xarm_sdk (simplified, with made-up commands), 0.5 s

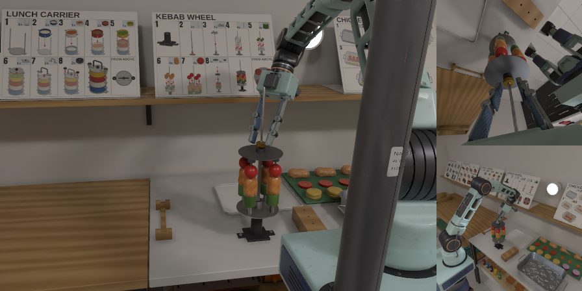R 493 78 309, -33 36 -88, -74 -68 0, 39. Base. Camera -401 375 603, 93 -18 -32, -19 -98 1
arm.set_servo_cartesian([492.5, 77.9, 309.2, 179.9, 29.0, -47.4])
arm.set_gripper_position(243)
base.move(0.0, 0.0, 0.0)

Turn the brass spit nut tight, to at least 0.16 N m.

arm.set_servo_cartesian([493.0, 78.7, 309.3, 179.9, 29.0, -21.3])
base.move(0.0, -0.1, 0.0)
